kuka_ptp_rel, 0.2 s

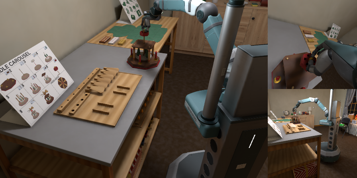R joints -22 35 64 42 14, 705 287 990, -2 15 -99, 98 18 1, 4, tips 18 31 106, 20 55 108, 6 44 63. Torso joints 474. Base. Camera -701 617 1486, 82 -15 -56, -18 -98 -1

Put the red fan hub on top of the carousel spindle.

PTP_REL {A1 -0.02, A2 0.06, A3 0.63, A4 -0.69, A5 0.01}
GRIP(0.0)
